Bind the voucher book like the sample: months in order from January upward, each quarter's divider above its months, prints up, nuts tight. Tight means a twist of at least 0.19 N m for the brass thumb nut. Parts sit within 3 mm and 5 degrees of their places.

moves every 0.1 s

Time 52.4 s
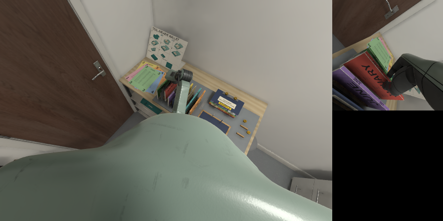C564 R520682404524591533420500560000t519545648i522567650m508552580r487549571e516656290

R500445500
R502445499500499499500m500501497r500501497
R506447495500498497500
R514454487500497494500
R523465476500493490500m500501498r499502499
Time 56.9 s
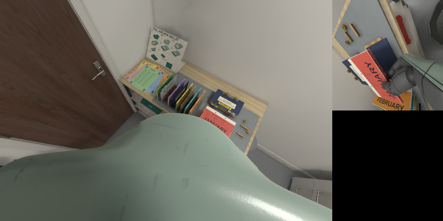C564 R591705316520489597512599508000t522545648i522567650m508554575r486552567e488662249

R500507502
R500505501500500498500
R500506500t501531486
R500506500
R500505500
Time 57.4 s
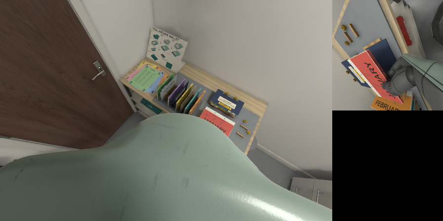C564 R591709316520489597515598508000t521545648i522567650m508554575r486552567e489662248

R500506500500500500500
R500510500498500502500
R500514500495500503500
R500516500494500504500
R500515500495500504500
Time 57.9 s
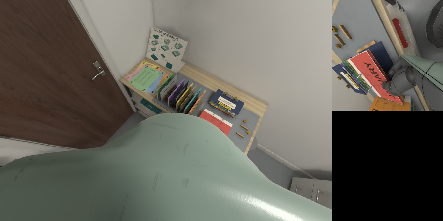C564 R591717316520497598510599501000t521545648i522567650m508554575r486552567e491663248

R500509500497500502500
hold
hold
hold
R500500500500500500500t500516495i503484494
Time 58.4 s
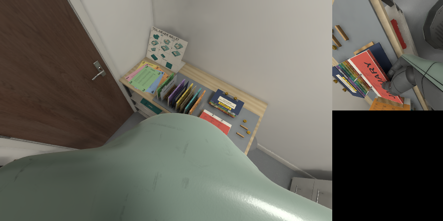C564 R591719316520499598509600499000t521545648i522567650m508554575r486552567e492663248

Rt499500500i500499500
R500500500t500499500i500501500
hold
Rt500500499i500500499
Rt500499499i500499499
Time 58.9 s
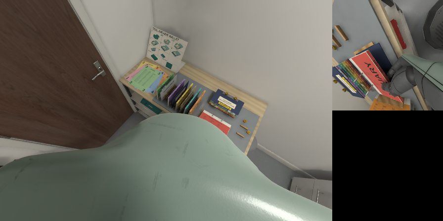C564 R591719316520499598509600499001t521543648i521572650m508554575r486552567e492663248

Rt500495500i500502499m500500501r500500501
Rt499495501i499503500m500500502r500498505
Rt499496501i500503500m500499509r500499506
Rm500499506r500499506
R500500500499500501500t499499500i500499499m500499509r501499506
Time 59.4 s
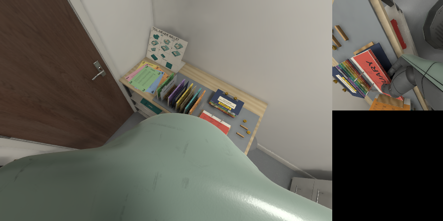C564 R591719316520499598509600499009t520538649i521579651m508553583r486551574e492663248

R500499501498500502500m500500506r501498505
R500498501496500503500i500496499m500500506r500498504
R500499500494501505500i500495499
R500499500493501507500i501494499
R500499500492500508500r500500501
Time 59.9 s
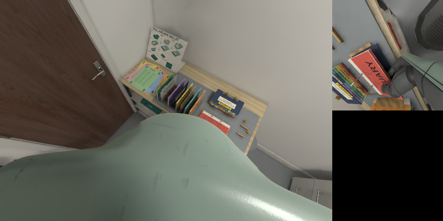C564 R591719317521511597499599489009t520537648i520579650m508552589r486548579e493663248

R500499500491500508500i501493499
R500499500491501508500
R500500500491501508500i500494499
R500501500492500508500
R500502500492500508500
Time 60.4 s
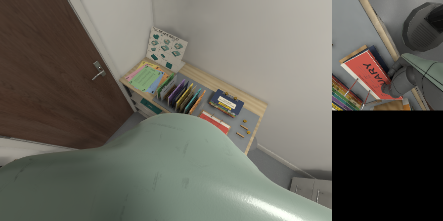C564 R591720316519530593484595473007t520537649i521575650m508552589r486548580e499664248

R500503500491501509500
R500502500491501508500
R500503500491500508500
R499503499492500508500
R498503497492500507500
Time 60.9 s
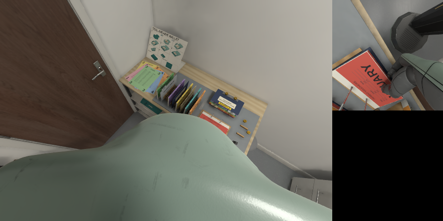C564 R591723316514548587469585458007t520537649i521574650m508552589r486548580e507664251

R493499492494501506500i500498500
R486492486497502505500i500499500
R483481488499505505500
R484470500499510508500i500501500
R487466512498513510500i500502500
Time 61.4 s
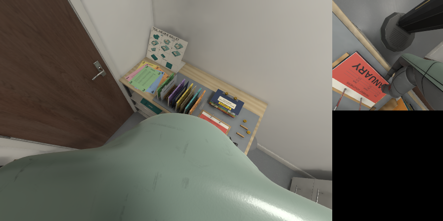C564 R584713313517554582454578458006t520537649i521573650m508552589r486548580e505664250

R490470518498514511500
R492475520499514512500
R493478520499513512500
R493480521499513512500
R493482521499514511500
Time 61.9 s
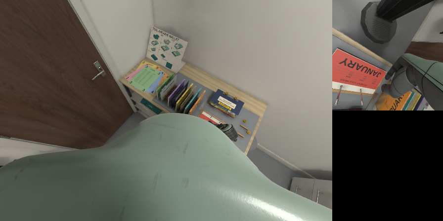C564 R580701323526562574429564471007t520537649i521575650m508553590r486548580e510664252

R494482522499514511500
R494483522500514512500
R494484523500514511500
R494485522499514511500
R494485523499514511500
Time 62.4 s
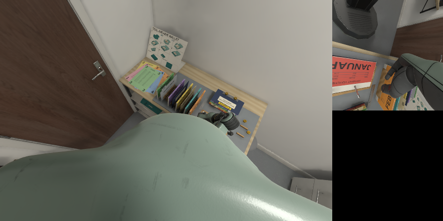C564 R576692335532570564412547493007t520537649i521575650m508553590r486548580e517664257

R494486523500514511500
R494487523500515511500
R494488523500515511500
R494489523499514511500
R494490524499514511500
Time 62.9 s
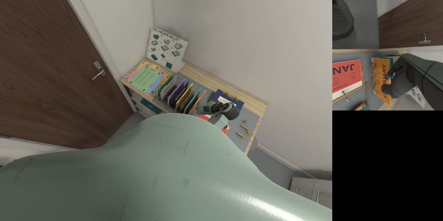C564 R573686347533578553406528518007t520537649i521575650m508553590r486548580e522662263

R494492524500515510500
R494493524500515510500
R494495524500514510500
R494498524500514510500
R494503524500515510500
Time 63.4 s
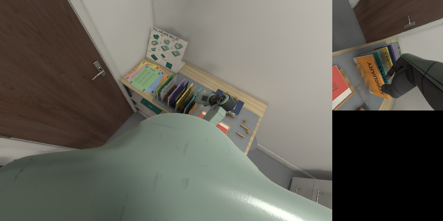C564 R570684360531585542411510545007t520537649i521575650m508553590r486548580e525661269

R494508524500515511500
R495516520500513509500
R496526514500509506500
R498530508500505503500
R499526502
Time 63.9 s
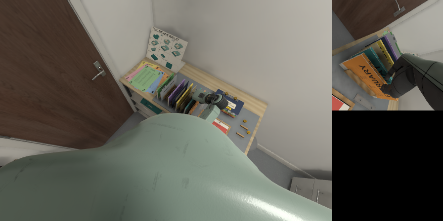C564 R568694368527589536420500560007t520537649i521575650m508553590r486548580e525661270

R500517499
hold
hold
hold
Rt500503500i500498500
Rt500505500i500497500
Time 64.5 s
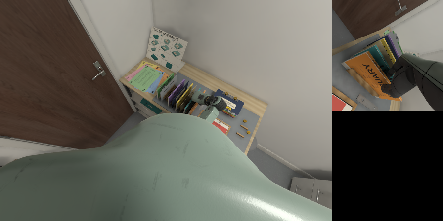C564 R568699368527589536420500560005t520539649i521574650m508553589r486548580e524661269

Ri500497500
Rt500504500i500496500
Rt500504500
Rt500504500i501496500
Rt500504499i501496499
Rt502516494i503483494m500500497r500500497
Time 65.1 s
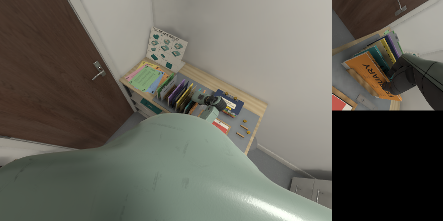C564 R568699368527589536420500560000t520544649i522570650m508553589r486548580e524661269

Rt503528488i505473487m500499496r500500496
Rt504531486i506469485
R499492500t504531486i506469485m500500496r500500497
R499477500m500500496r500500497
R502462499500499499500m500500496r500500497
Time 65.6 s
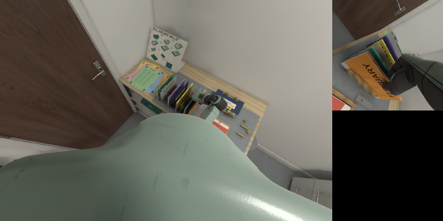C564 R567694368527589536420500560000t520546648i522568650m508552583r486548574e524661270

R504453495500499498500m500500496r500501497
R508457488500497494500m500500496r500501497
R515471478499494488500
R517484473499493484500m500501497r500501497
R514491473499492483500
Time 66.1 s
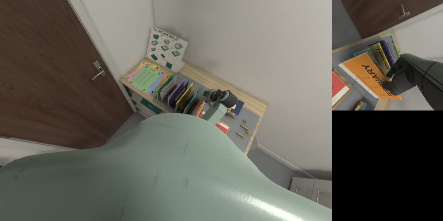C564 R573676360538584539417514553000t520546648i522568650m508552578r486550570e526661270

R509495476500491483500
R506497479500490483500m500501498r500502498
R504499480500490483500
R502500481501490484500
R502501482501490484500
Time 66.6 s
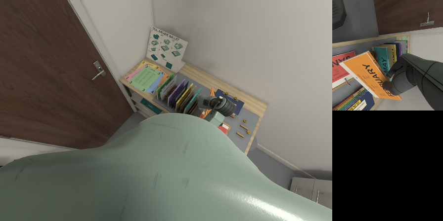C564 R577674349554568549416540538000t520546648i522568650m508554575r486552567e519663262

R503502482501490484500
R503504482501490484500
R503505483501490484500
R503505483501490484500
R503506483501490484500
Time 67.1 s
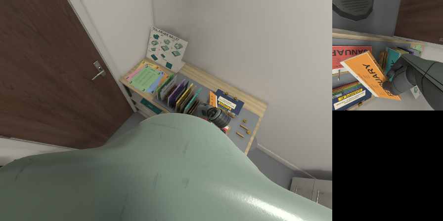C564 R580676340561549562426563523000t520546648i522568650m508554575r486552567e508664251

R504507483502490484500
R504508484502490484500
R504510484501490484500
R504511485501490484500
R504512486502490484500
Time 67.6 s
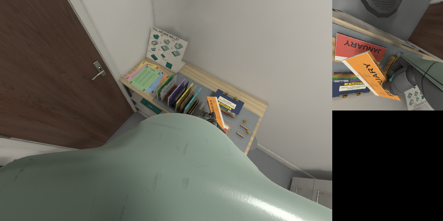C564 R582680331559529575444582512000t520546648i522568650m508554575r486552567e495663243

R505513486502489484500
R505514486502489484500
R506515487502490484500
R507516488501490484500
R507516488501489485500
